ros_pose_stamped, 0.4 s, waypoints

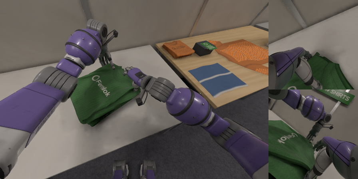R 493 25 899, 39 27 -88, 72 51 48, 91, tips 15 -9 123, 21 97 125, 4 97 125, -12 97 121. L 638 159 883, -34 -28 -89, -69 -57 45, 89, tips 15 3 124, 21 -101 124, 4 -100 124, -12 -98 121. Base. Head 0 54. Camera 168 0 1273, 59 0 -81, 0 -100 0
right_pose: {position: {x: 0.4931, y: 0.0247, z: 0.8987}, orientation: {x: 0.446, y: 0.861, z: 0.218, w: 0.113}}
right_gripper: {position: 0.0909}
right_thumb: {thumb_x: 0.0146, thumb_y: -0.0089, thumb_z: 0.1232}
right_index: {index_x: 0.0212, index_y: 0.0970, index_z: 0.1255}
right_middle: {middle_x: 0.0041, middle_y: 0.0970, middle_z: 0.1250}
right_ring: {ring_x: -0.0124, ring_y: 0.0973, ring_z: 0.1215}
left_pose: {position: {x: 0.6380, y: 0.1589, z: 0.8832}, orientation: {x: 0.881, y: -0.414, z: -0.097, w: 0.208}}
left_gripper: {position: 0.0889}
left_thumb: {thumb_x: 0.0151, thumb_y: 0.0034, thumb_z: 0.1243}
left_index: {index_x: 0.0209, index_y: -0.1009, index_z: 0.1244}
left_middle: {middle_x: 0.0039, middle_y: -0.1003, middle_z: 0.1244}
left_ring: {ring_x: -0.0125, ring_y: -0.0983, ring_z: 0.1214}
base: {forward: 0.0000, left: 0.0000, turn_left: 0.000}
head: {pan: 0.001, tilt: 0.943}

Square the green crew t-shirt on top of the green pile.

right_pose: {position: {x: 0.4947, y: 0.0252, z: 0.8972}, orientation: {x: 0.445, y: 0.860, z: 0.221, w: 0.116}}
right_gripper: {position: 0.0754}
right_thumb: {thumb_x: 0.0152, thumb_y: 0.0027, thumb_z: 0.1250}
right_index: {index_x: 0.0212, index_y: 0.0962, index_z: 0.1254}
right_middle: {middle_x: 0.0041, middle_y: 0.0965, middle_z: 0.1250}
right_ring: {ring_x: -0.0124, ring_y: 0.0966, ring_z: 0.1215}
left_pose: {position: {x: 0.6355, y: 0.1494, z: 0.8824}, orientation: {x: 0.877, y: -0.420, z: -0.101, w: 0.212}}
left_gripper: {position: 0.0741}
left_thumb: {thumb_x: 0.0150, thumb_y: 0.0033, thumb_z: 0.1243}
left_index: {index_x: 0.0209, index_y: -0.0924, index_z: 0.1264}
left_middle: {middle_x: 0.0039, middle_y: -0.0928, middle_z: 0.1255}
left_ring: {ring_x: -0.0124, ring_y: -0.0969, ring_z: 0.1215}
